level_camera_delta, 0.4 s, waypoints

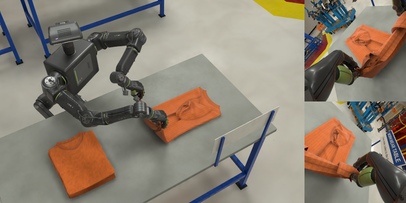R 20 1535 1120, 4 100 -5, 91 -2 42, 3, tips 15 41 122, 22 59 125, 3 59 124, -13 54 122, -28 56 110. L -104 1538 1316, 0 100 1, -95 0 -30, 0, tips 16 -44 122, 21 -57 125, 4 -55 124, -12 -53 121, -27 -54 109. Base. Camera 1721, -1 77 64, 100 1 0

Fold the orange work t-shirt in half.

R500500500500499501497t502515494i499489496m501496498r500500500l500501500 L500500500500501500500t502486494i499511496m500503499r500500500l500500500 B556592500
